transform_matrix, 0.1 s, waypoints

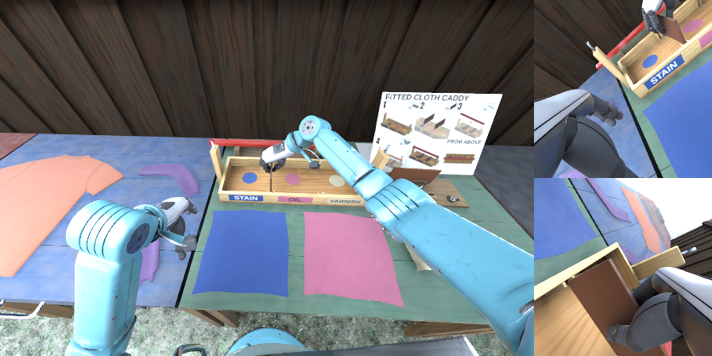R 625 -62 883, 27 4 -96, 2 100 5, 2, tips 15 38 124, 21 55 126, 4 54 125. L 376 169 939, -3 0 -100, -100 0 3, 96, tips 15 12 123, 21 -106 124, 4 -106 125. Base. Head -5 48. Camera 144 -6 1370, 67 -5 -74, -8 -100 0
right matrix: -0.961 0.023 0.275 0.625 0.037 0.998 0.044 -0.062 -0.273 0.053 -0.961 0.883; gripper: 0.002; thumb: 0.015 0.038 0.124; index: 0.021 0.055 0.126; middle: 0.004 0.054 0.125
left matrix: -0.001 -1.000 -0.031 0.376 -1.000 0.001 0.000 0.169 0.000 0.031 -1.000 0.939; gripper: 0.096; thumb: 0.015 0.012 0.123; index: 0.021 -0.106 0.124; middle: 0.004 -0.106 0.125
base: 0.000 0.000 0.000
head: -0.081 0.835

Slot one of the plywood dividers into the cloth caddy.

right matrix: -0.961 0.025 0.276 0.625 0.037 0.999 0.036 -0.062 -0.275 0.045 -0.961 0.876; gripper: 0.001; thumb: 0.014 0.045 0.122; index: 0.021 0.052 0.124; middle: 0.004 0.051 0.124
left matrix: -0.001 -1.000 -0.031 0.377 -1.000 0.001 0.000 0.169 0.000 0.031 -1.000 0.939
